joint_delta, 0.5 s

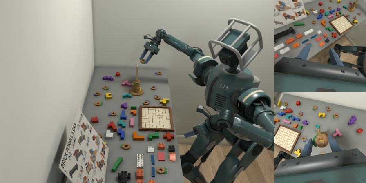R joints 109 123 -77 104 -76 86 -26, 265 -597 235, 61 9 -79, 14 -99 0, 51. L joints 85 77 -63 114 -58 72 -32, 419 235 258, 24 -66 -71, -94 -34 0, 62. Torso joints 299. Base. Camera 1148 1181 1135, -37 -78 -50, -91 41 3

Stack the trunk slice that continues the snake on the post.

R500481501477528518458490 B500500500
